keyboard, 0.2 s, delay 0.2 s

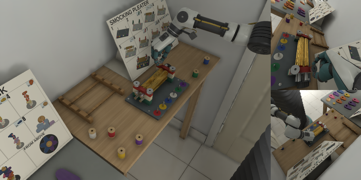R 135 691 871, 0 100 0, -92 0 -39, 8, tips 7 30 124, 24 61 126, 7 45 69, -10 42 62, -22 40 55. Base. Camera 789, 2 71 70, 100 -3 0

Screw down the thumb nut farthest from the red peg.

> x8 thumb 1 0 -1 index -2 1 0
